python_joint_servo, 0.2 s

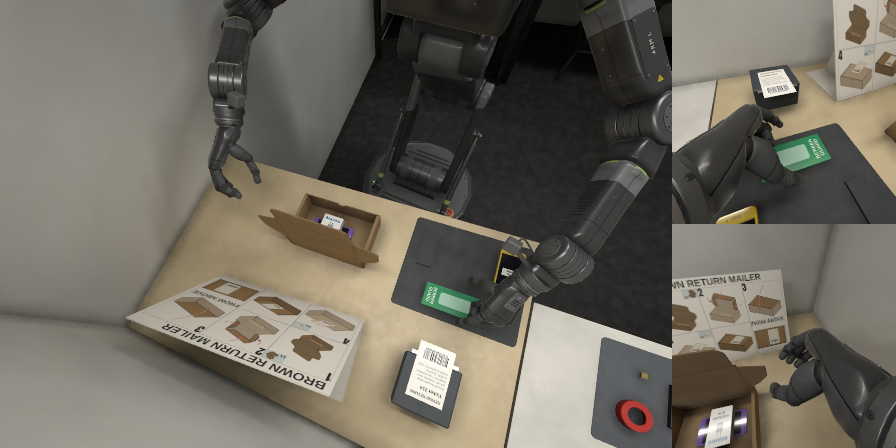R joints 52 49 -51 94 48 -53 73, 598 -226 1025, 21 54 -82, 93 -37 0, 40, tips 15 19 124, 21 74 126, 4 75 125, -12 75 122, -27 77 109. L joints 35 47 -42 68 85 -34 13, 573 315 862, 9 -57 -82, -99 -14 0, 57, tips 15 3 125, 15 -96 125, 6 -43 74, -10 -40 66, -21 -39 60. Torso joints 385. Base. Camera 764 217 1637, -27 -31 -91, -50 86 -14
right.servo_j([0.910, 0.853, -0.898, 1.638, 0.844, -0.920, 1.280])
right.gripper.move(0.040)
right.move_thumb(0.015, 0.019, 0.124)
right.move_index(0.021, 0.074, 0.126)
right.move_middle(0.004, 0.075, 0.125)
right.move_ring(-0.012, 0.075, 0.122)
right.move_little(-0.027, 0.077, 0.109)
left.servo_j([0.609, 0.817, -0.741, 1.186, 1.480, -0.596, 0.223])
left.gripper.move(0.057)
left.move_thumb(0.015, 0.003, 0.125)
left.move_index(0.015, -0.096, 0.125)
left.move_middle(0.006, -0.043, 0.074)
left.move_ring(-0.010, -0.040, 0.066)
left.move_little(-0.021, -0.039, 0.060)
torso.move(0.385)
base.move(0.000, 0.000, 0.000)

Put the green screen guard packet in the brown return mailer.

right.gripper.move(0.041)
right.move_thumb(0.015, 0.018, 0.124)
left.servo_j([0.591, 0.748, -0.739, 1.104, 1.495, -0.560, 0.147])
left.gripper.move(0.044)
left.move_thumb(0.015, -0.005, 0.125)
left.move_index(0.015, -0.088, 0.125)
left.move_middle(0.006, -0.044, 0.074)
